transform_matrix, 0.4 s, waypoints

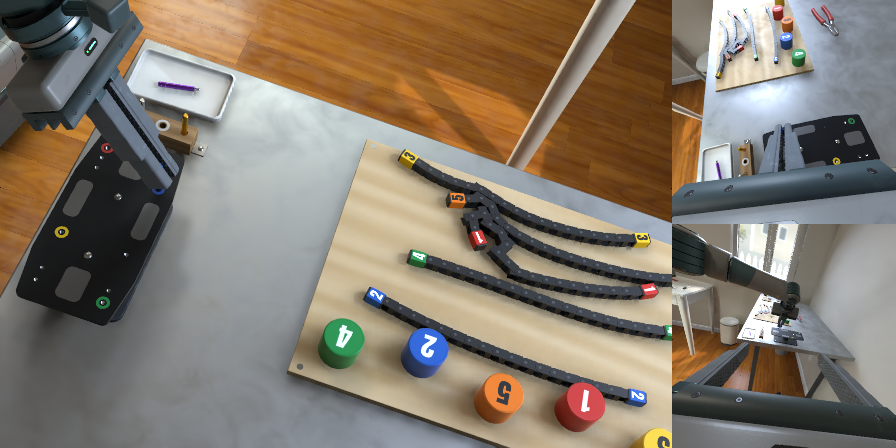R 597 -65 242, 65 70 -30, 75 -65 12, 128. L 903 296 81, 35 45 -82, 78 -62 -1, 5. Camera 1411 152 839, -45 32 -83, 31 93 19
right matrix: 0.115 0.750 0.652 0.597 0.301 -0.651 0.696 -0.065 0.947 0.116 -0.301 0.242; gripper: 0.128
left matrix: 0.516 0.782 0.349 0.903 0.640 -0.623 0.450 0.296 0.570 -0.009 -0.822 0.081; gripper: 0.005

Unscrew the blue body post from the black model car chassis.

right matrix: 0.113 0.750 0.652 0.596 0.301 -0.651 0.697 -0.065 0.947 0.118 -0.299 0.243
left matrix: 0.551 0.741 0.383 0.904 0.606 -0.671 0.427 0.295 0.574 -0.003 -0.819 0.084; gripper: 0.015
